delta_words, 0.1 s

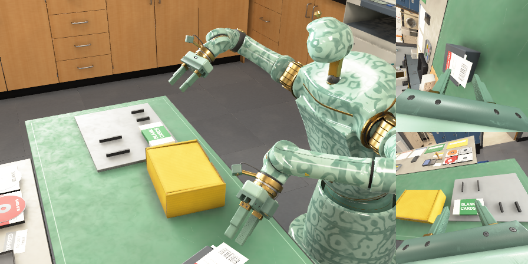R -66 617 1399, -67 58 -47, -57 0 82, 60. L 89 714 765, -54 65 -54, 46 76 45, 50. Base. Camera 1582, 0 50 87, 100 0 0

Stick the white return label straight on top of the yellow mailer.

R right 0 L left 8 down 7 near 12 ccw 1 B500500500
